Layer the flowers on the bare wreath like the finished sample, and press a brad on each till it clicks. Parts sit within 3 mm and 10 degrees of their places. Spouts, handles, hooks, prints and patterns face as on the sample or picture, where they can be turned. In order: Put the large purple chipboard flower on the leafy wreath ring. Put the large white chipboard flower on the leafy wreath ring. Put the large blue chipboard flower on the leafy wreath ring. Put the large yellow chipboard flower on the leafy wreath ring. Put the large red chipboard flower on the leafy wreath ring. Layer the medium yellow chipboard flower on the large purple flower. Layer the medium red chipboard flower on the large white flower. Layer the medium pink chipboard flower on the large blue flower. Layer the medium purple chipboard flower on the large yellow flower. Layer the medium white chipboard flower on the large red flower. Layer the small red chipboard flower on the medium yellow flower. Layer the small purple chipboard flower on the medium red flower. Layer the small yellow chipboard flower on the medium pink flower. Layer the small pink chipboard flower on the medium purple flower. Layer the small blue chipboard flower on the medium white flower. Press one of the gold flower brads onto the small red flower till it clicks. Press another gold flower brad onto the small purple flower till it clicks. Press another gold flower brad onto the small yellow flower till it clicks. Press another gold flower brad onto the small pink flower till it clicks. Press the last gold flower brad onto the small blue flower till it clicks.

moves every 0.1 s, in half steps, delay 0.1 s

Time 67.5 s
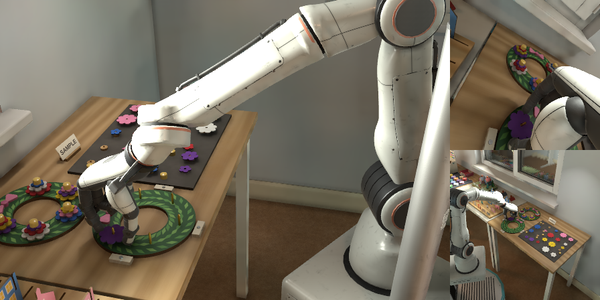C531 R444662446500600500412500548033t521528677i521603678m509562599r486558588l470557579e568552443

Rt500496500i500503500
Rt500490500i500510500m500500503r500500502l500499502
Rt500487500i500513500m500500504r500500503
Rt500488500i500512500m500500505l500500502
Rt500492499i500508499r500500503l500500503
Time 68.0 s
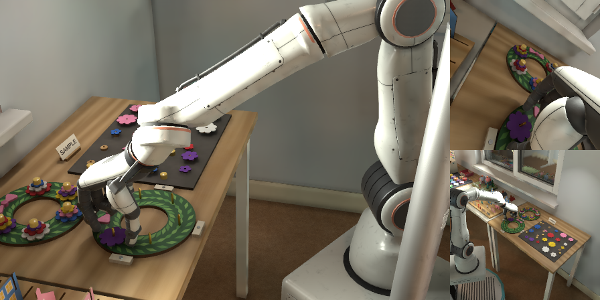C531 R444662446500600500412500548047t521520677i521613678m509562601r486558590l470556581e568552443

Rt500501500i500499500m500500502r500500503
Rt500504500i500496500
Rm500500501l501499501
Rt500503500
R502494501
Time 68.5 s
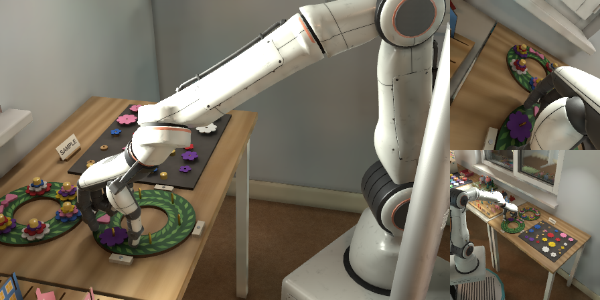C531 R444662446500600500412500548051t521516676i521616678m509562605r486558593l469556584e568552443

R502486501
R506476510
R512470528
R519468551
R528472574500504500500
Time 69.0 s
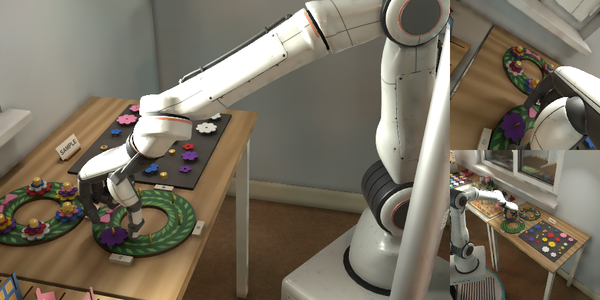C531 R445658448500600500412500548050t521518676i521615678m509562605r486557593l470555584e571551444

R535478590500506500500
R536482597500508500500
R538486601503508499500
R538488598503508499500
R538490598501508498500
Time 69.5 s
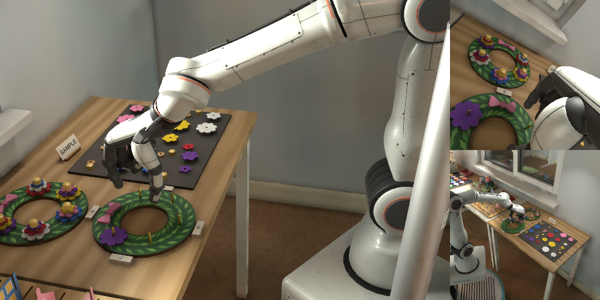C531 R453653472500600499415500553050t521518676i521615678m509562605r486557593l470555584e580551445

R538494601501508498500
R538496601503508499500
R539496599503508499500
R539496597502508501500
R538498598503508499500
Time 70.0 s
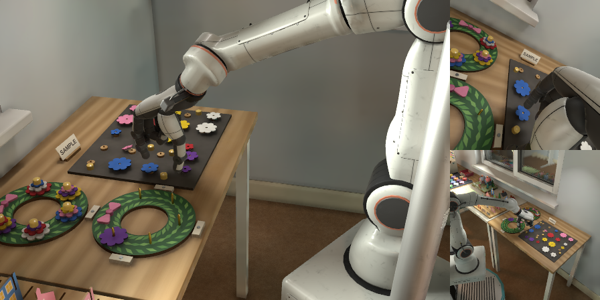C531 R464651498500600499419501558050t521518676i521615678m509562605r486557593l470555584e582551444

R538500601503508499500
R538502598503506499500
R538502601503508499500
R538504601503508499500
R538506598503508499500
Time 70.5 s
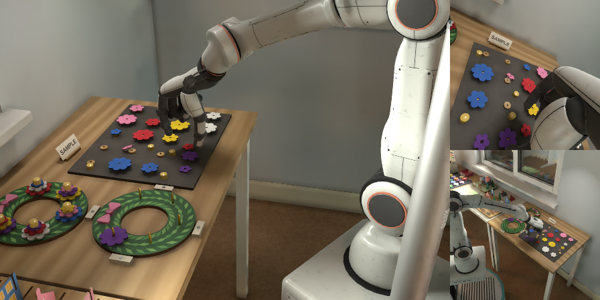C531 R474651525500600499423500564050t521518676i521615678m509562605r486557593l470555584e578551447

R538508598503508499500
R535510590503506499500
R532514581503506499500
R523516560
R515518539
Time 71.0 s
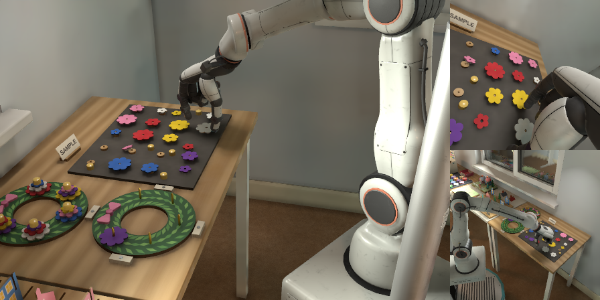C531 R483654550500600499427500568050t521518676i521615678m509562605r486557593l470555584e572552457

R508512518502502501500
R503504506
hold
R501500498
hold
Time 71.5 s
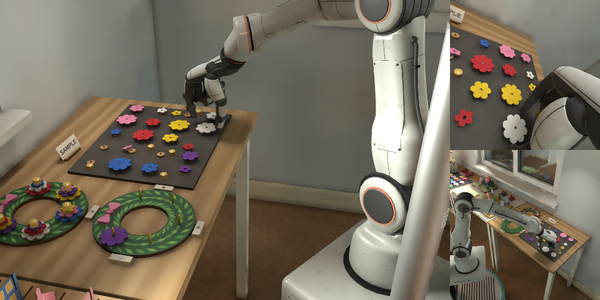C531 R485657556499600500428500569050t521518676i521615678m509562605r486557593l470555584e570553460

hold
hold
R502498497
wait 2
R500500500
hold
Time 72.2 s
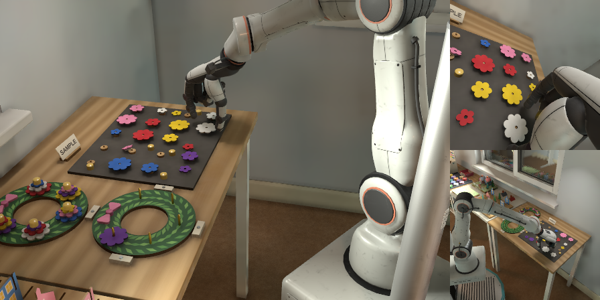C531 R485657556500600500428500569050t521518676i521615678m509562605r486557593l470555584e570553460

R501500498t500502500i500497500
R501508498t500505500i500495500
R500520500i500495500
R502526501t500504500i500495500
R503520499t500504500i500495500
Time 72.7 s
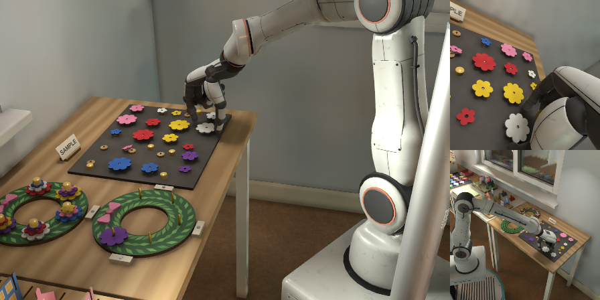C531 R485659556500600500428500569044t521522676i521611678m509562605r486557593l470555584e569553461

R502508501500500500500t500504500i500495500
R501502498t500504500i500495500
Rt500505500i500495500
Rt500505500i500495500
Rt500505500i500495500
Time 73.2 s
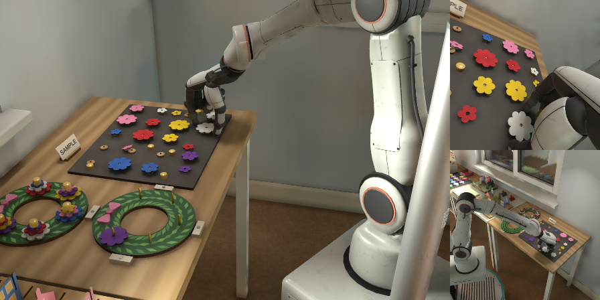C531 R485662556500600500428500569037t521526677i521606678m509562605r486557593l470555584e569553462

Rt500505500i500494500
Rt500505500
R501500498t501500500i500493500
Rt500502499i500496499
Rt500504499i500495499m500500497r500500498l500501498
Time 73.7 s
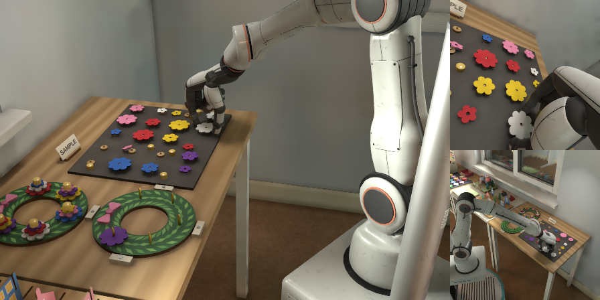C531 R485662556500600500428500569032t521529677i521603679m509562605r486557593l470555584e569553461

R503498499t500506499m500500496r500500496l500501497
R503494499m500500495l500501497
R503486499r500501497l500501497
R500476496
R497468482
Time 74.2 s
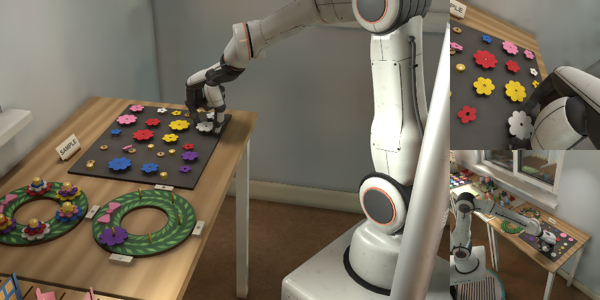C531 R485660556500600500428500569031t521530676i521603678m509562600r486558589l469557580e569553461

R493462461t500504500m500500499r499500499
R488464433501504498500
R485466410501508498500
R482476399500508500500
R481482394497508501500
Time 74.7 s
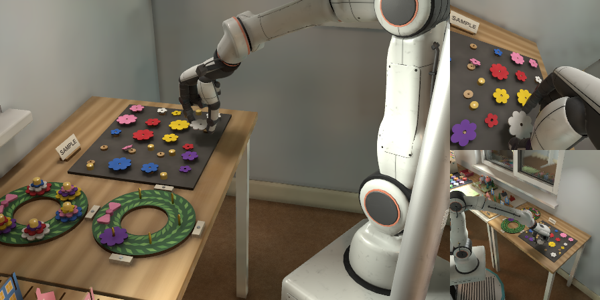C531 R482651540500600501431499572031t521529677i521603678m509562599r486558588l469557580e575551451

R480486391498508499500
R481488394498510499500
R480490391497510501500
R479492393497508501500
R479496393497508498500
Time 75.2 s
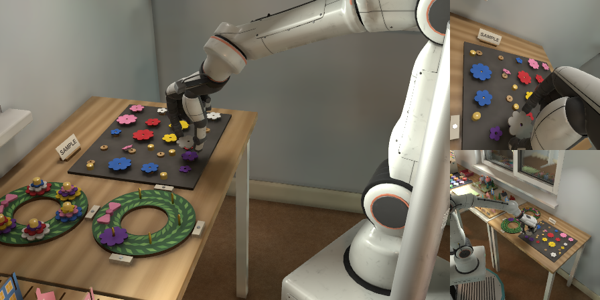C531 R476648511499600501437499578031t521529677i521603678m509562599r486558588l469557580e587551441

R478498390497508498500
R480498391497508498500
R480498391496508500500
R480502391496508500500
R480504391497510498500
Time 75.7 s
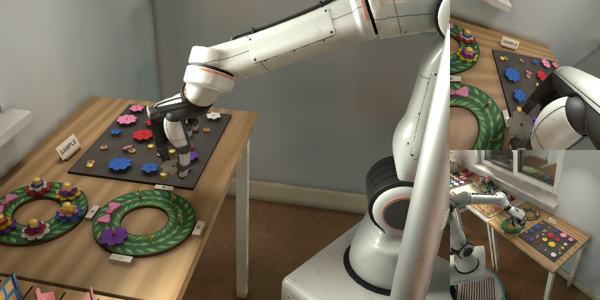C531 R470647481499600501444499583031t521530677i521603678m509562599r486558588l469557580e592551443

R480506391497510498500
R479508393497508498500
R483510402497506498500
R484512417497504498500
R490516441496504500500
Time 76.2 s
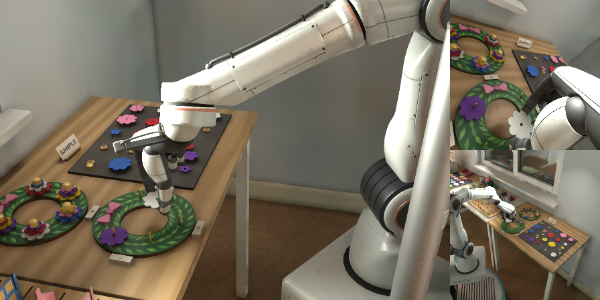C531 R465649454500600501452499588031t521529677i521603678m509562599r486558588l469557580e583551445

R493516464
R497510485
hold
hold
R502498501
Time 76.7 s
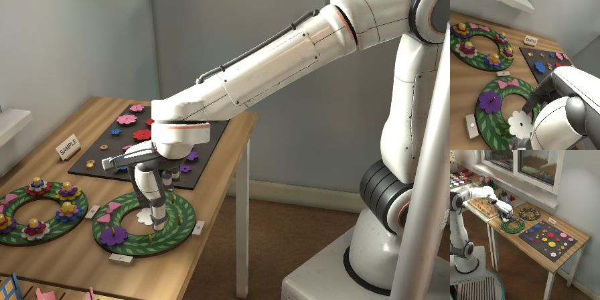C531 R464652447500600500453500588031t521530677i521603678m509562599r486558588l469557580e578551444

hold
hold
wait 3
R500500493
R498502483
R498506480
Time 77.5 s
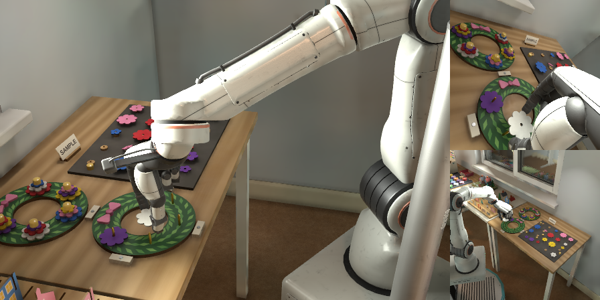C531 R463652446500600500453500588031t521530677i521603678m509562599r486558588l469557580e578551443

R498508483
R499510490
R500510496
R501512498
R502512501
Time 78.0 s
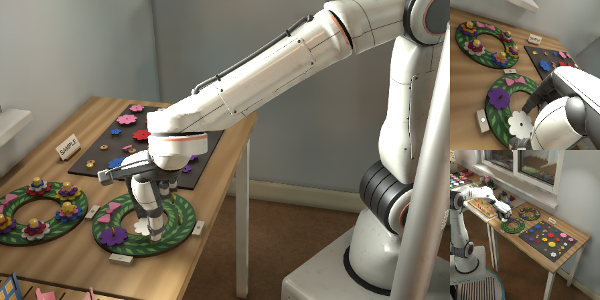C531 R463654442500600500453500588031t521530677i521603678m509562599r486558588l469557580e575551443

R502514501
R502514501
R502516501
R502518501
R502520501
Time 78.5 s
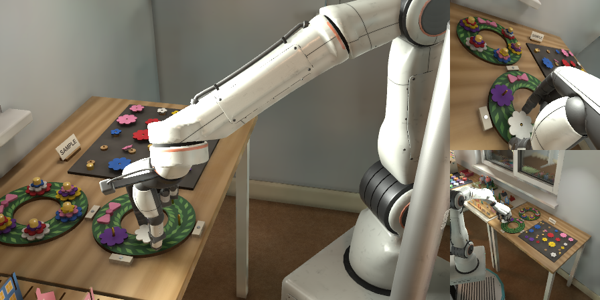C531 R463659442500600500453500588031t521530677i521603678m509562599r486558588l469557580e574551442

R502520501
R502516501
R500512500
hold
R502502501
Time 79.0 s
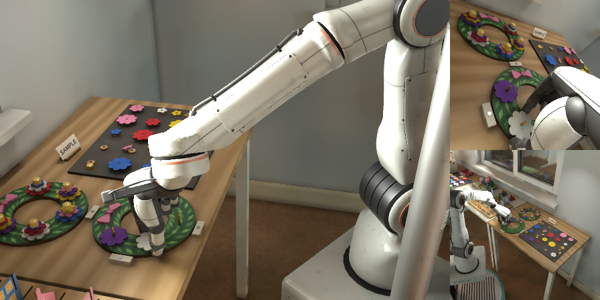C531 R463664442500600500453500588031t521530677i521603678m509562599r486558588l469557580e571551441

hold
hold
Rt499503499
R502498501t500501500i500499500
Rt500499500i500501500
Rt500499500i500502500
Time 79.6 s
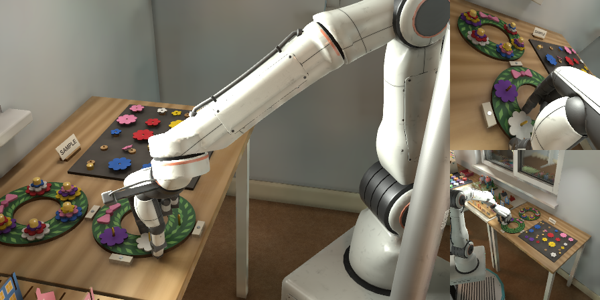C531 R463664442500600500453500588033t521528677i521603678m509562599r486558588l469557580e571551441

Rt500498500i500502500
Rt500497500i500503500
Rt500495500i500506500m500500501r500500501l500500501
Rt501490500i500510500m500500504r500500503l500500502
Rt501492500m500500505
Rm500500504r500500503l501500502
Rm500500503r500500503l501500502
